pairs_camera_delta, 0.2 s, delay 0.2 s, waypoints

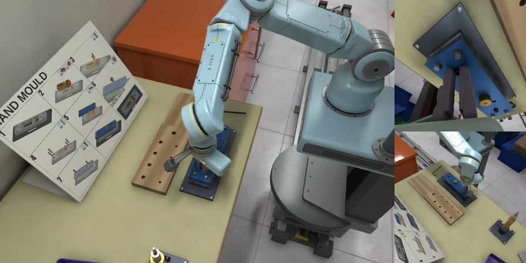R 12 91 839, 0 62 79, -74 -53 42, 7. Camera 1520, -1 -62 -79

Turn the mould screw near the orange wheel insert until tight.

position x=-2 y=-2 z=+1 rotation rx=+0.0 ry=-0.3 rz=-0.4 grip=+6
